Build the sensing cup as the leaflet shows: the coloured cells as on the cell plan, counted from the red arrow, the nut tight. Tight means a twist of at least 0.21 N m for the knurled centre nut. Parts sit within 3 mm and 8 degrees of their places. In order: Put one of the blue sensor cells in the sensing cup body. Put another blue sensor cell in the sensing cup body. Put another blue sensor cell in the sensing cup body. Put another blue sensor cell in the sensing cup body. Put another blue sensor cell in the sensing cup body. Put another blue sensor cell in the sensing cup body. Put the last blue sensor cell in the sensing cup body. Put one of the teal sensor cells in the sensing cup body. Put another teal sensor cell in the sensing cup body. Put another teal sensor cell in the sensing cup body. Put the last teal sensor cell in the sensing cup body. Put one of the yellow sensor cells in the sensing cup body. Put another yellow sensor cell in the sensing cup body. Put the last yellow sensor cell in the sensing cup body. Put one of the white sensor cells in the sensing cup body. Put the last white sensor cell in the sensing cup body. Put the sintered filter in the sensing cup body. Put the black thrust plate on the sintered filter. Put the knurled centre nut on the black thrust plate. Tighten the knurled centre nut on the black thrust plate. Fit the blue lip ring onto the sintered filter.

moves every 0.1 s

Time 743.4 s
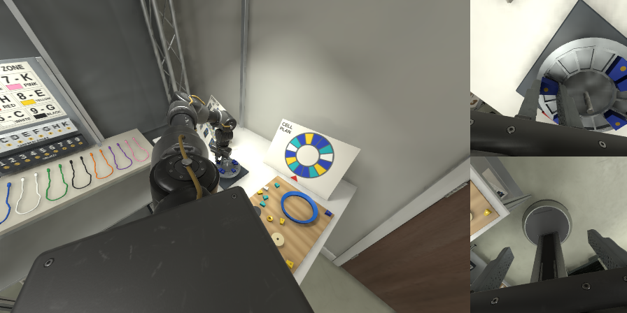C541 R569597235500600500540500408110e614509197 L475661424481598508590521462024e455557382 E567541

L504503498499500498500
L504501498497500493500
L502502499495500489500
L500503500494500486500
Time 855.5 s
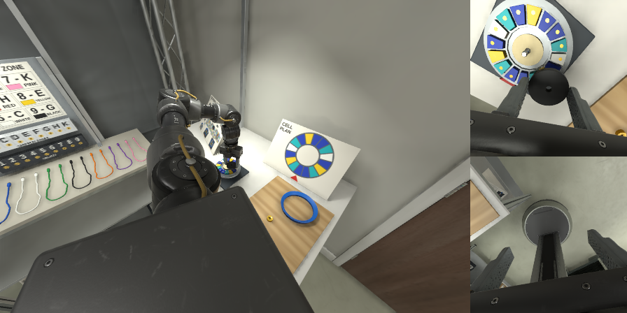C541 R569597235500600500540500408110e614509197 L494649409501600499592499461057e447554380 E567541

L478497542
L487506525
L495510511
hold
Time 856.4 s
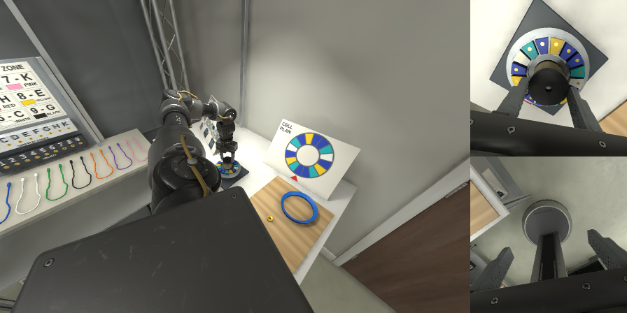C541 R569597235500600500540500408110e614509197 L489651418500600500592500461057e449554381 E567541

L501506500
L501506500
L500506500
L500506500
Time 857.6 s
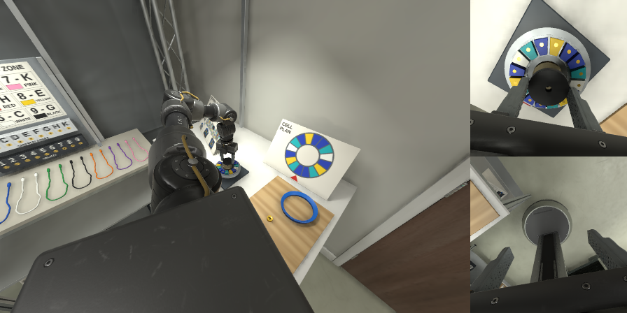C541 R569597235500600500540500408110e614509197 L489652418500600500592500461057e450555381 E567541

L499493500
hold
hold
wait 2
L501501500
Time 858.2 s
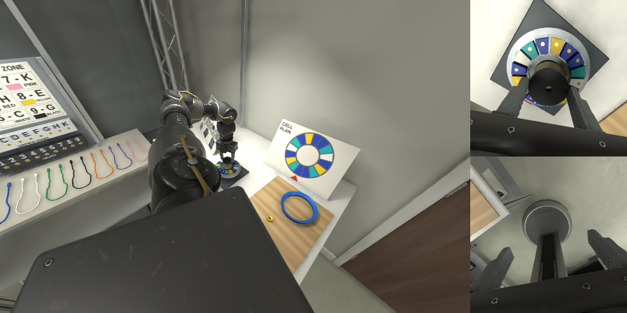C541 R569597235500600500540500408110e614509197 L488651418500600500592500461057e449555381 E567541

L501503501500501500500
L501505500
L500506500
L500506500
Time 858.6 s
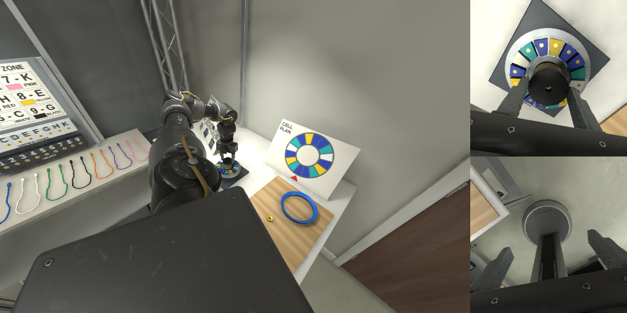C541 R569597235500600500540500408110e614509197 L489653418500600500592500460057e450555381 E567541

L500506500
L500500500
hold
L500500500
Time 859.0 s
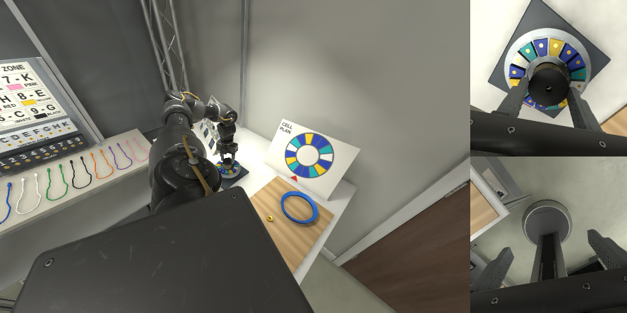C541 R569597235500600500540500408110e614509197 L489653419500600500592500460057e450555381 E567541

hold
hold
hold
L500495500500499500500
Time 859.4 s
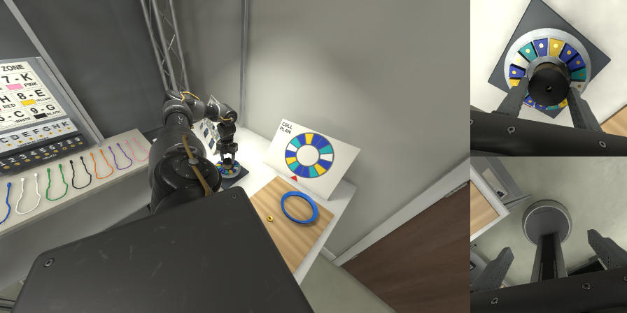C541 R569597235500600500540500408110e614509197 L489653419500600500592500460057e450555381 E567541

L499492500
L499492500
hold
hold
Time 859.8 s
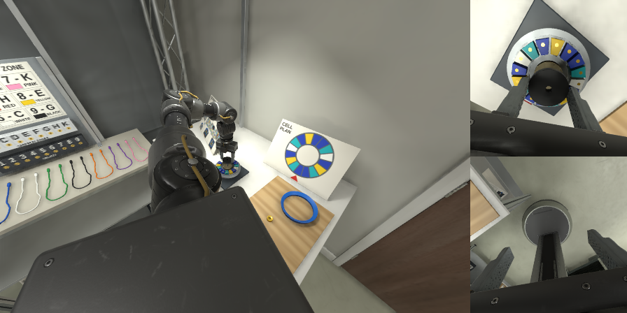C541 R569597235500600500540500408110e614509197 L488651419500600500592500461057e449555381 E567541

hold
L501500500
L501501500500500499500
L501503501
L501505501
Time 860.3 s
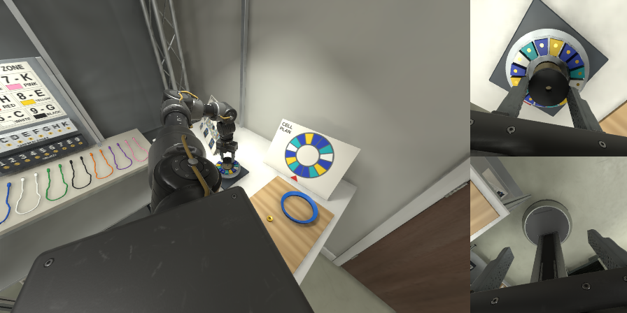C541 R569597235500600500540500408110e614509197 L489651419500600500592500461057e449555381 E567541

L501506500
L501506500
L500506500
L500500500
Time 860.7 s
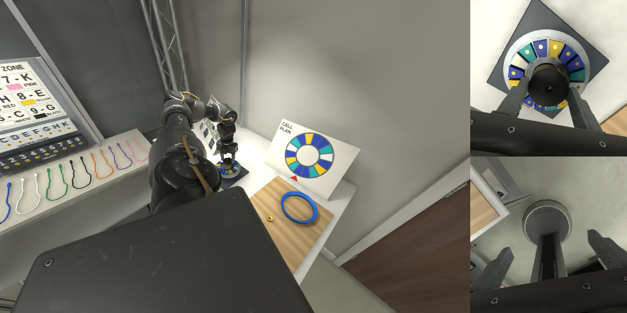C541 R569597235500600500540500408110e614509197 L489653419501600500592500461057e450555381 E567541

hold
hold
hold
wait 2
L499499499
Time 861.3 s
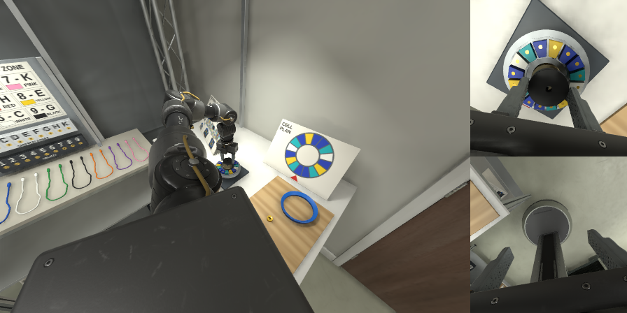C541 R569597235500600500540500408110e614509197 L489653419501600500592499461057e450555381 E567541

L498495499
L498492500
L499493500
L500496499
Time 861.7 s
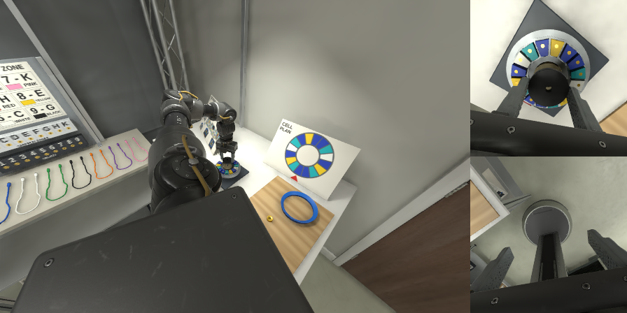C541 R569597235500600500540500408110e614509197 L489651419501600500592499461057e449555381 E567541

L500499499500500501500
hold
hold
hold
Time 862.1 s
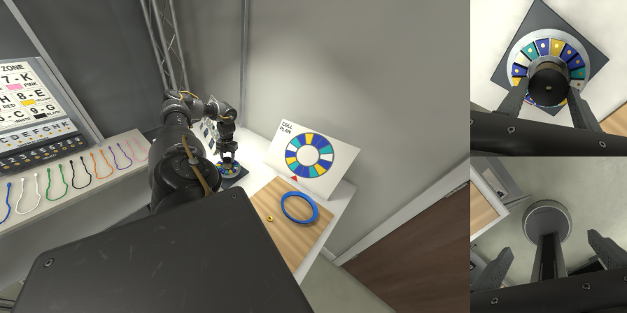C541 R569597235500600500540500408110e614509197 L488651419500600500592500461057e449555381 E567541

L500500499
L501502499
L501505499
L500506499
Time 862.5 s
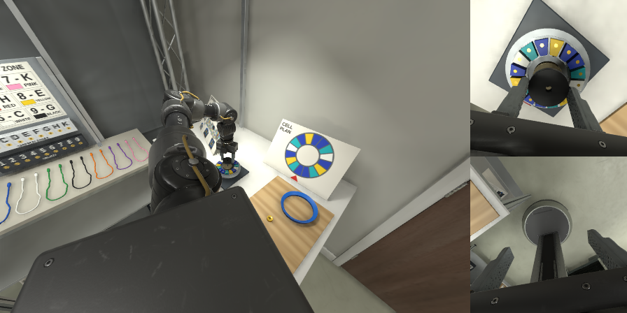C541 R569597235500600500540500408110e614509197 L489652419500600500592500461057e450555381 E567541

L500507500500500499500
L500506500
L500506500
L500506500
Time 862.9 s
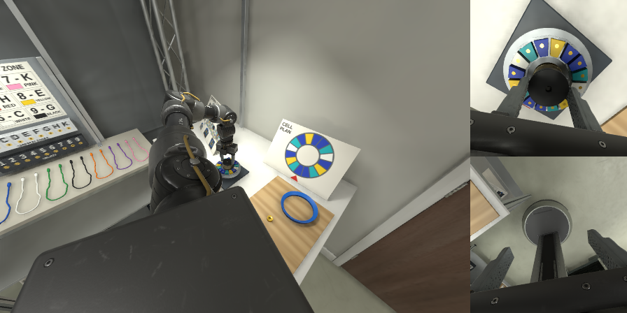C541 R569597235500600500540500408110e614509197 L489655419501600500592499461057e450556381 E567541

L500506500
L500506500
L501506500
L501506500
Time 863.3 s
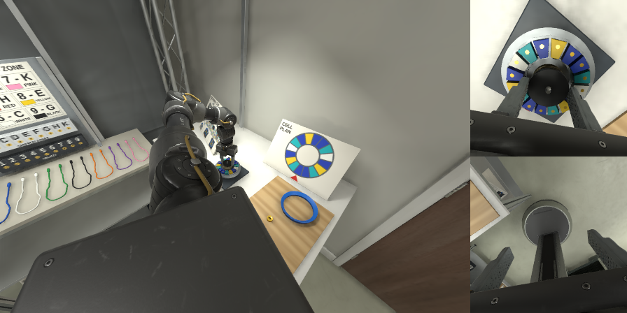C541 R569597235500600500540500408110e614509197 L488657418500600500592500461057e451556381 E567541

L501506500
L501507500
L501507500
L501506500
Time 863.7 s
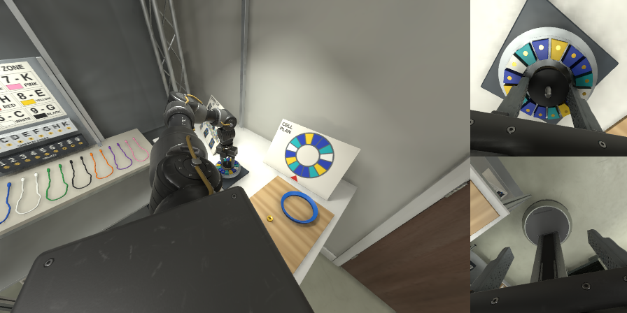C541 R569597235500600500540500408110e614509197 L489660419500600500592500461057e452557382 E567541

L500505500
hold
L500502500
hold
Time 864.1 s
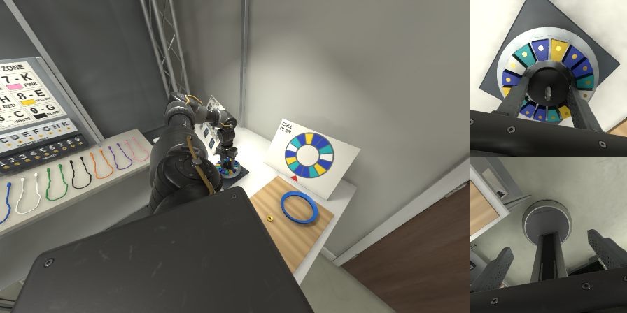C541 R569597235500600500540500408110e614509197 L489661419501600500592499461057e452558382 E567541

hold
L501500500500500500510
L501500500500500500505
hold
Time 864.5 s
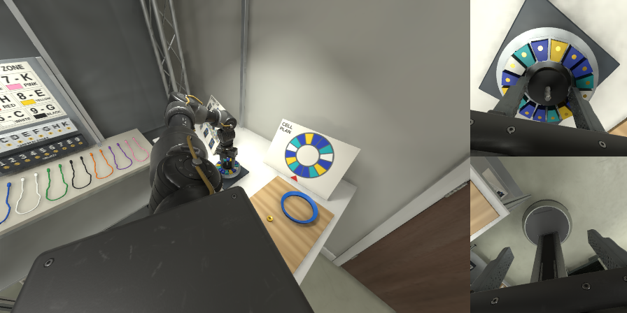C541 R569597235500600500540500408110e614509197 L489661419501600500592499461067e453558382 E567541

L500500500
hold
L499493499
L500482499500500500476
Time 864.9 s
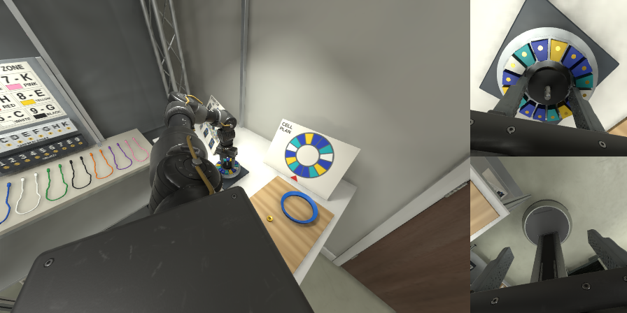C541 R569597235500600500540500408110e614509197 L489659418501600500592499461056e452557382 E567541

L509478487500494500500
L521482469500484500500
L532492452500476501500
L539500443500471500500
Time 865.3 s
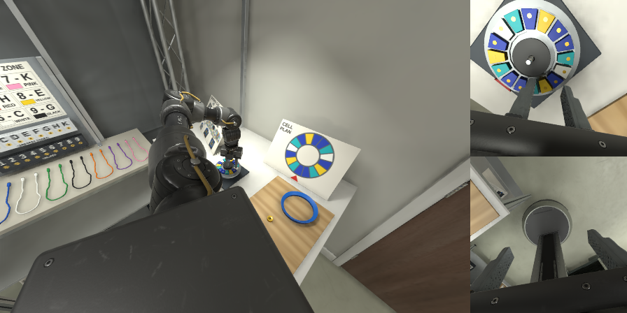C541 R569597235500600500540500408110e614509197 L497654406500600501598500482038e450555381 E567541

L540507440499470500500
L540510440499469500500
L540510441499469500500
L540510440500469500500e538516507
